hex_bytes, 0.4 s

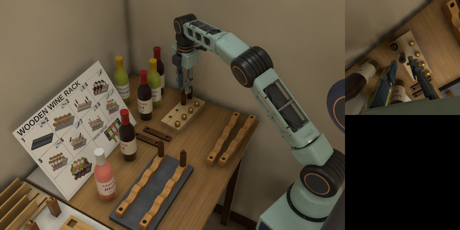R 51 945 1115, 1 100 0, 64 0 -77, 36. Base. Camera 1070, 0 71 71, 100 0 0

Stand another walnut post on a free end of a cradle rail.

7FA7FD9C28097F57F3BDD800800800
